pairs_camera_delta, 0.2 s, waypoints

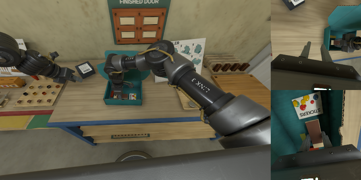R -105 41 716, 0 63 78, -2 78 -63, 37. L -333 -56 570, 24 22 95, 97 3 -25, 35. Base. Camera 623, 0 -62 -78

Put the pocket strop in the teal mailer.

R: position x=+0 y=+10 z=+12 rotation rx=+0.3 ry=+0.0 rz=+0.1 grip=-6 | L: position x=+0 y=+0 z=-1 | base forward=+0 left=+0 turn_left=+0.0
